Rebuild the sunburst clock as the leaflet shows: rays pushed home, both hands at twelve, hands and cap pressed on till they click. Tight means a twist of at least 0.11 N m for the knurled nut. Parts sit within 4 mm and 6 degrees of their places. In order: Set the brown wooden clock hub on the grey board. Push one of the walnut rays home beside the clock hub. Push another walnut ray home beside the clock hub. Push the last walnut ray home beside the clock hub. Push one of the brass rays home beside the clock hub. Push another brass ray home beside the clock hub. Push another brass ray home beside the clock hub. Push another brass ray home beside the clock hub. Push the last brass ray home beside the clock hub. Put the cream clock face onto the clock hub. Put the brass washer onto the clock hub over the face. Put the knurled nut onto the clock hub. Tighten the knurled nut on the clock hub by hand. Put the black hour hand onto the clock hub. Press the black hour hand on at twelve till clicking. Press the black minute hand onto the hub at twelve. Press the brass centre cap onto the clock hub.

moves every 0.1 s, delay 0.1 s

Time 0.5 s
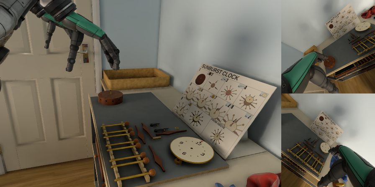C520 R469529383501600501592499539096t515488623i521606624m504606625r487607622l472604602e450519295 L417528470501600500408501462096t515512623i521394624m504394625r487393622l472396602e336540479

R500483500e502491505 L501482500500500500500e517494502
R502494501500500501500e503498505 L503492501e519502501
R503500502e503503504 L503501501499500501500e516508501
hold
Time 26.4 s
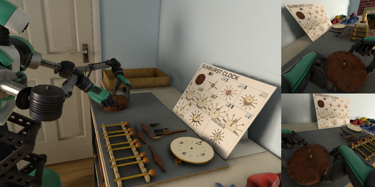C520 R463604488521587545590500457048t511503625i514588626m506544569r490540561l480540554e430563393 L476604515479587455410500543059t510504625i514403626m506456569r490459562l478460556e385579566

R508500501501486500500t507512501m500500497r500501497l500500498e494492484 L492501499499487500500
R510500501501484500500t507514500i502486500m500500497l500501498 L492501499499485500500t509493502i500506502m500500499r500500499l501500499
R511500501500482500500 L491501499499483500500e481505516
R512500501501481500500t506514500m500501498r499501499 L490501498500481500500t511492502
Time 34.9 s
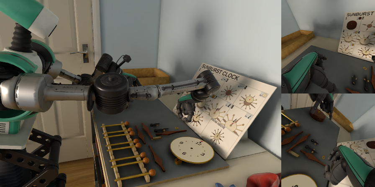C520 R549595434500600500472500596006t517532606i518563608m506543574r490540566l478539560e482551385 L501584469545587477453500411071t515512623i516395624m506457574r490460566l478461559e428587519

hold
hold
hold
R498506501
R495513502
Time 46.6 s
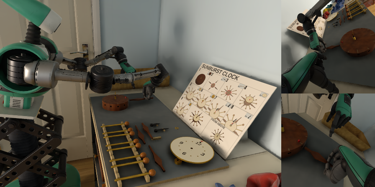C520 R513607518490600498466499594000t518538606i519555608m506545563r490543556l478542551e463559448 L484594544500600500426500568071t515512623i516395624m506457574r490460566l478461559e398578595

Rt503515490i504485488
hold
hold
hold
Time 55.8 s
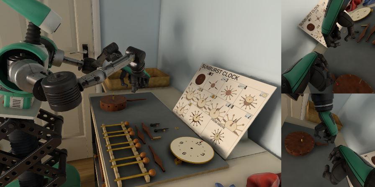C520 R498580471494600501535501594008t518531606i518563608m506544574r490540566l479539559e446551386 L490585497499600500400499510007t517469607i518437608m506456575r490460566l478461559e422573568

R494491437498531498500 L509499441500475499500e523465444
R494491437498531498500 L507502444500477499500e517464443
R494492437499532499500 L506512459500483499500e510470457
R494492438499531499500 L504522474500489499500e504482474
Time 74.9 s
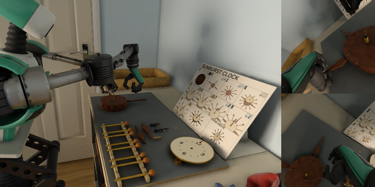C520 R489588496450587494586550511008t518531606i518563608m506544574r490540566l479539559e468541414 L458607536511599502405511470008t518469606i518437608m507456573r490460564l479461558e346547539

L500484499r500500502
L499484499
L499488500e499503499
L500494500
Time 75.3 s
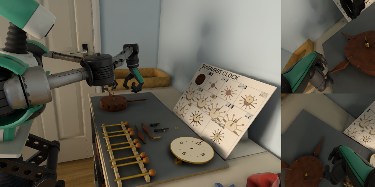C520 R489588496450587494586550511008t518531606i518563608m506544574r490540566l479539559e468541414 L458602536511599502405511470008t518469606i518437608m507456574r490460566l479461559e345547539

hold
hold
hold
R500490499 L500491500t499506500i499495500
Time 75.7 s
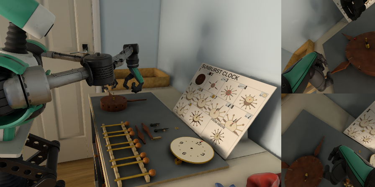C520 R489588496450587494586550511008t518531606i518563608m506544574r490540566l479539559e468541414 L458601536511599502405511470008t518469606i518437608m507456574r490460566l479461559e345548539

R501480496 L500481499t499511501i499489500
R503476480501499498500 L502467496t498513503i498484502
R506479462501498496500e529483454 L504461489t497516510i498482510
R510486445501498495500e533480438 L511469471500500501500t498516515i499485517
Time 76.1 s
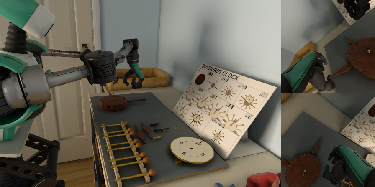C520 R490581491452588494587548512008t518531606i518563608m506544574r490540566l479539559e470538411 L459592535511599502405511470026t516481608i516424609m507456574r490460566l479461559e345548539

R511492437501498494500 L518482454499501502500t501514514
R511496434501498494500 L523493445t503508508i500497507
R511497434501497494500 L523498443500501502500t502503503i500498502
R511498434500497495500e508498432 L523499443500500502500t501502501
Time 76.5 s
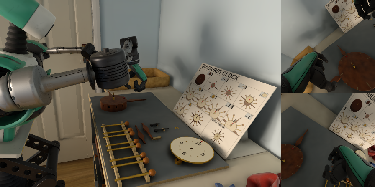C520 R494578466461592495591539515008t518531606i518563608m506544574r490540566l479539559e481532384 L465586517509600501405509470048t517497624i515411625m507456574r490460566l479461559e356547543

R511498434500498494500e501497432 L523499443i500498500
R510498434500498494500 L523499443500501501500t498501500
R510497434501497494500 L522500442500501502500e570496497
R510497434501497494500 L522500442e572494489
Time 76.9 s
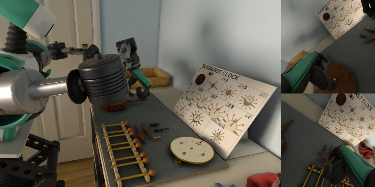C520 R498577440470595495593531518008t518531606i518563608m506544574r490540566l479539559e482532356 L474586493507600501404507471050t516498624i515409626m507456574r490460566l479461559e382546547

R511497433501497494500 L523499442499501501500e570493481
R511497434501498494500 L523499443499501501500e566494475
R510497434501498494500 L522499443500501502500e563495470
R510497434501498494500 L522499442500501501500e559494464
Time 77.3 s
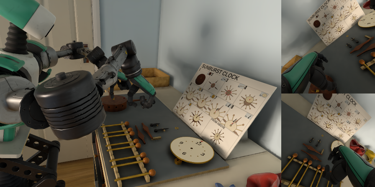C520 R503576410480598497595520522008t518531606i518563608m506544574r490540566l479539559e469537323 L483586467503600501404503472050t515498624i515409625m507456574r490460566l479461559e417543536

R510498434501498494500 L522500442500501501500
R510498435501497494500 L522500443499501501500
R510498435501497494500 L521501444499501501500
R510497435501498494500 L520506448499501501500e535499454
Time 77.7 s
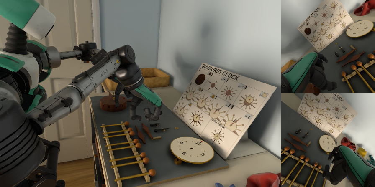C520 R507575383489599498596511526008t518531606i518563608m506544574r490540566l479539559e448544304 L492586443501600500404501473050t515498624i515409625m507456574r490460566l479461559e437542517

R510497435502498494500 L517513455500501501500
R509497440502498494500 L511524472
R508498447501498495500 L505532487
R506499461500499496500 L501531498
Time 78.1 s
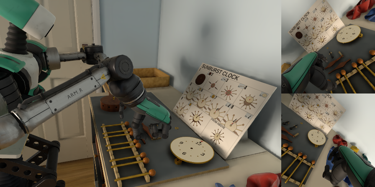C520 R510575361497600500596503529008t518531606i518563608m506544574r490540566l479539559e431548297 L496593430499600501404500474050t515498624i515409625m507456574r490460566l479461559e444544506

R504499475500499497500 L500522501
R502499488 L500511501
hold
L500500500
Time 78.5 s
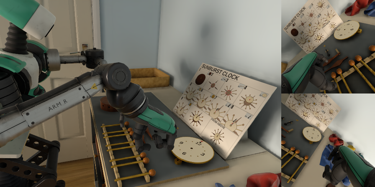C520 R511574352500600500595500530008t518531606i518563608m506544574r490540566l479539559e423549295 L496600430500600500404500474050t515498624i515409625m507456574r490460566l479461559e444549505

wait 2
R499500500 Lt502484500i506499500
Lt503476501
Lt503474499
Lt503471494
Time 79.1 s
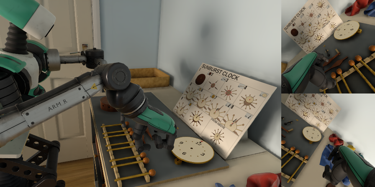C520 R511574352500600500595500530008t518531606i518563608m506544574r490540566l479539559e423549295 L496600430500600500404500474039t517486625i520408626m507456574r490460566l479461559e444549505

Lt504470490
Lt504471487
Lt505474484
Lt504477482
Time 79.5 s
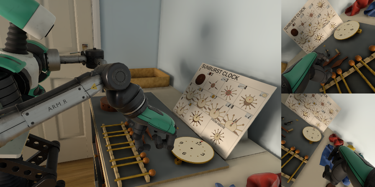C520 R511574352500600500595500530008t518531606i518563608m506544574r490540566l479539559e423549295 L496600430500600500404500474003t521451617i521408625m507456574r490460566l479461559e444549505

Lt504481482
Lt503485485
Lt502488488
Lt501491492
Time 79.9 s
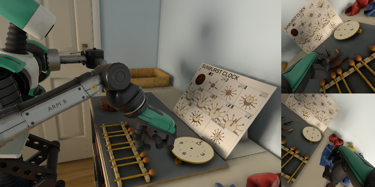C520 R511574352500600500595500530008t518531606i518563608m506544574r490540566l479539559e423549295 L496600430500600500404500474000t526424594i521408625m507456574r490460566l479461559e444549505

L500500499
L500500491t501497497e504497492
L501500480e508497483
L502500470e511499475
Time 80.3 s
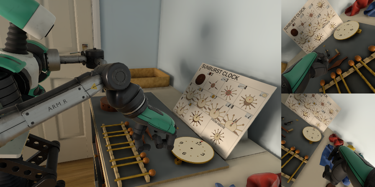C520 R511574352500600500595500530008t518531606i518563608m506544574r490540566l479539559e423549295 L496601428500600500403500474000t527419591i521406625m507456574r490460566l479461559e446548502

L503501464t500498497e512502468
L503501462e512502465
L503501464e510502465
L502505473e506503474
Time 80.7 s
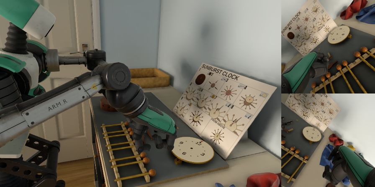C520 R511574352500600500595500530008t518531606i518563608m506544574r490540566l479539559e423549295 L497601415500600500404500474000t527419590i521406625m507456574r490460566l479461559e449548492

L501508483e503505484
L500513492e501513493
L500516498e499520498
L500515500e498518500
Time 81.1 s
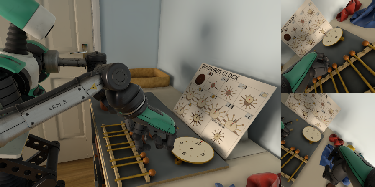C520 R511575352500600500595500530008t518531606i518563608m506544574r490540566l479539559e423550295 L497604407500600500404500474000t527419590i521406625m507456574r490460566l479461559e451551484

L499513501e499510501
L499508500
hold
hold
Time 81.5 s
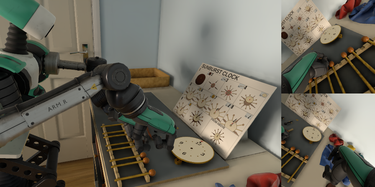C520 R511575352500600500595500530008t518531606i518563608m506544574r490540566l479539559e423550295 L497610407500600500404500474000t527419590i521406625m507456574r490460566l479461559e451556484

hold
L498500504
L497500508
L497500512
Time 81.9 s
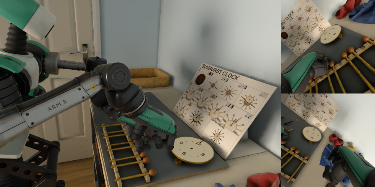C520 R511574352500600500595500530008t518531606i518563608m506544574r490540566l479539559e423550295 L497610408500600500403500474000t527419590i521406625m507456574r490460566l479461559e450556485

L496500514
L495500514
L495500515
L496499516
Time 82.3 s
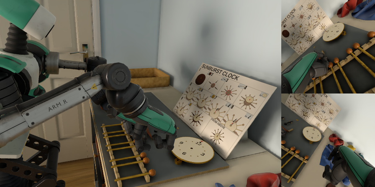C520 R511574352500600500595500530008t518531606i518563608m506544574r490540566l479539559e423550295 L495610414500600500404500474000t527419590i521406625m507456574r490460566l479461559e449556491

L496499516
L495500516
L495500516
L495500516e494496515
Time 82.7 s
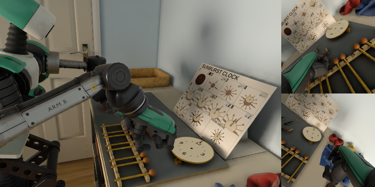C520 R511574352500600500595500530008t518531606i518563608m506544574r490540566l479539559e423550295 L494610420500600500403500474000t527419590i521406625m507456574r490460566l479461559e448557496

L495499515
L496498513
L497496511
L498488505
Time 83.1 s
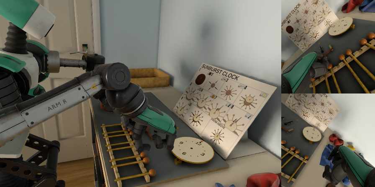C520 R511574352500600500595500530008t518531606i518563608m506544574r490540566l479539559e423549295 L492609426500600500404500474000t527419590i521406625m507456574r490460566l479461559e445555502

L500480501
L500478498
L500481499
L500488499
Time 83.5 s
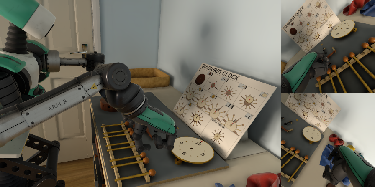C520 R511574352500600500595500530008t518531606i518563608m506544574r490540566l479539559e423549295 L492602426500600500404500474000t527419590i521406625m507456574r490460566l479461559e445553503

hold
hold
hold
L500500508t497523512i494510492
L500500517t490550516i494515483
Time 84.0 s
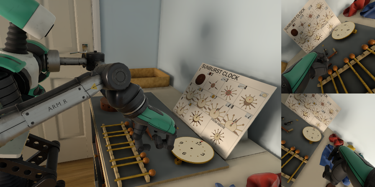C520 R511574352500600500595500530008t518531606i518563608m506544574r490540566l479539559e423549295 L492600426500600500404500474000t527419590i521406625m507456574r490460566l479461559e445552503

L501500530i496514483e487497526
L501500540i500510489e481496533
L502500549i501510497e474497538
L502501551i501511500e470499538
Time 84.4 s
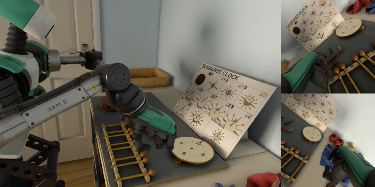C520 R511575352500600500595500530008t518531606i518563608m506544574r490540566l479539559e423549295 L493600439500600500403500474011t518467606i516425608m507456574r490460566l479461559e438551516

L501507544t500501500i501511500e474502529
L500513532t500496499i500502499r500500499
L501515517t500501500i500501500r499500500
L500514506t500502499i500502499
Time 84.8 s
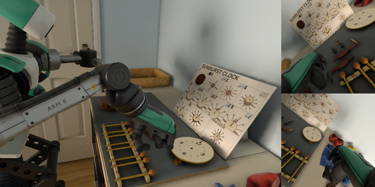C520 R511574352500600500595500530008t518531606i518563608m506544574r490540566l479539559e423549295 L494604456500600500403500474007t517467606i517434607m507456574r490460566l479461559e429553526

L500509501t501497497i502510497m500500498r500500498l500500499
Lt500501500i500501500m500500501r501500500l500500501
L500500500t500498500i500502500m499500500l500501500
Lt500502502i499497502m500500502r500500501l500500501
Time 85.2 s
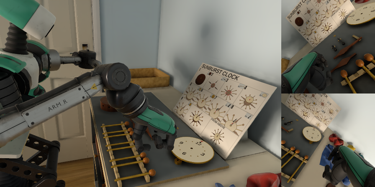C520 R511574352500600500595500530008t518531606i518563608m506544574r490540566l479539559e423549295 L494607456500600500403500474004t518467605i518439606m507456573r490460565l479461559e429554526

hold
hold
L498498501497499499500
L497496502494499498500
L497496502493499498500
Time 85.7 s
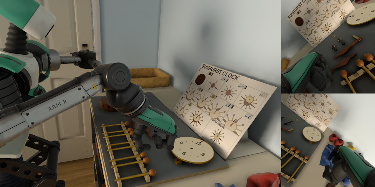C520 R511574352500600500595500530008t518531606i518563608m506544574r490540566l479539559e423549295 L494607456501600499404500473006t518468606i518437608m507456575r490460566l479461560e429554526

L497497502494499498500
L498498501
hold
hold
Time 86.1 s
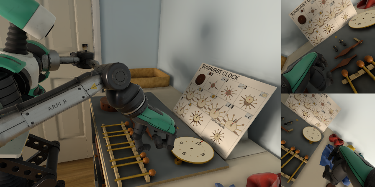C520 R511574352500600500595500530008t518531606i518563608m506544574r490540566l479539559e423549295 L493605457503600491404500472006t518468606i518437608m507456575r490460566l479461560e425555529

hold
hold
L503504496
L506509492
L507513492
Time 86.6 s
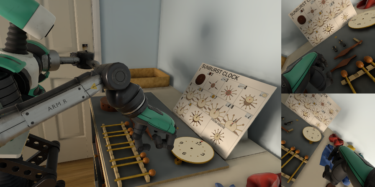C520 R511574352500600500595500530008t518531606i518563608m506544574r490540566l479539559e423549295 L494606456503600491404500472006t518468606i518437608m507456575r490460566l479461560e426555529

L505513495500499500500
L502512497
L501511499e502502498
L500511500
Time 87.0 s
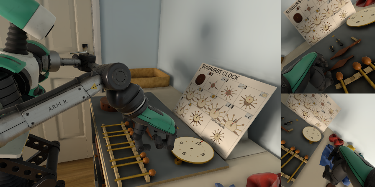C520 R511574352500600500595500530008t518531606i518563608m506544574r490540566l479539559e423549295 L496612454503600491404500471006t518468606i518437608m507456575r490460566l479461560e428558526

L500510500
hold
L499503500
hold
